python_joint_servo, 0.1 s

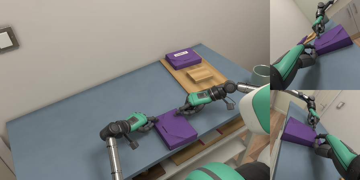R joints 54 51 -58 103 94 -38 -37, 516 -57 17, 15 35 -93, 37 85 38, 0, tips 32 78 95, 28 110 121, 5 41 64, -10 38 59, -22 37 54. L joints 32 33 -14 92 88 -72 -58, 535 144 13, 13 -38 -91, -30 86 -40, 0, tips 33 -78 94, 29 -110 121, 5 -40 64, -10 -37 59, -22 -37 54. Torso joints 219. Base. Camera -66 415 822, 70 -28 -66, -43 -90 -8
right.servo_j([0.945, 0.881, -1.012, 1.803, 1.642, -0.668, -0.638])
right.gripper.move(0.000)
right.move_thumb(0.032, 0.078, 0.095)
right.move_index(0.028, 0.110, 0.121)
right.move_middle(0.005, 0.041, 0.064)
right.move_ring(-0.010, 0.038, 0.059)
right.move_little(-0.022, 0.037, 0.054)
left.servo_j([0.551, 0.571, -0.246, 1.610, 1.531, -1.251, -1.012])
left.gripper.move(0.000)
left.move_thumb(0.033, -0.078, 0.094)
left.move_index(0.029, -0.110, 0.121)
left.move_middle(0.005, -0.040, 0.064)
left.move_ring(-0.010, -0.037, 0.059)
left.move_little(-0.022, -0.037, 0.054)
torso.move(0.219)
base.move(0.000, 0.000, 0.000)

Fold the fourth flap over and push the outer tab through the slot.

right.servo_j([0.954, 0.877, -1.019, 1.802, 1.628, -0.677, -0.623])
right.move_thumb(0.033, 0.078, 0.094)
right.move_index(0.029, 0.110, 0.121)
right.move_ring(-0.010, 0.038, 0.060)
right.move_little(-0.022, 0.037, 0.055)
left.servo_j([0.556, 0.572, -0.256, 1.606, 1.518, -1.254, -1.009])
left.move_index(0.029, -0.101, 0.124)
left.move_little(-0.022, -0.038, 0.054)
